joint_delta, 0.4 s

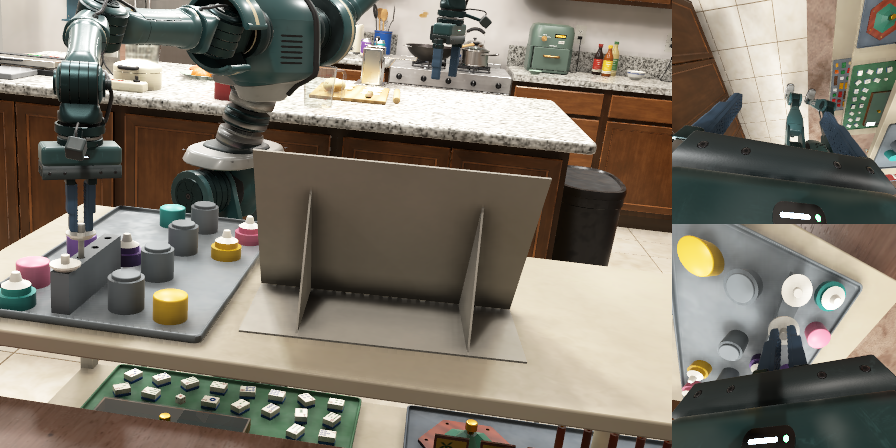R joints 67 100 -87 54 -76 77 -12, 203 -768 124, -1 0 -100, -57 -82 1, 11. L joints -22 127 34 117 123 -80 42, 372 282 310, 0 0 -100, 0 -100 0, 110. Torso joints 449. Base. Camera 1040 -1583 494, -43 85 -29, 88 47 8

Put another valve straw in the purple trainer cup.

R548552621634404630603489 B500500500
